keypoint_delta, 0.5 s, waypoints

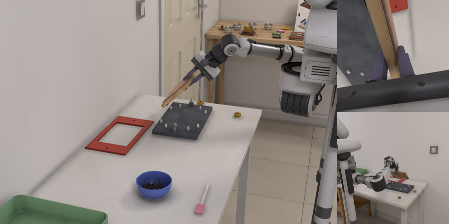R 81 640 1753, -67 71 21, -68 -71 20, 19. Base. Camera 825, 0 41 91, 100 0 0

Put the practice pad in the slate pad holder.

R503530498485485505511512497 B500500500
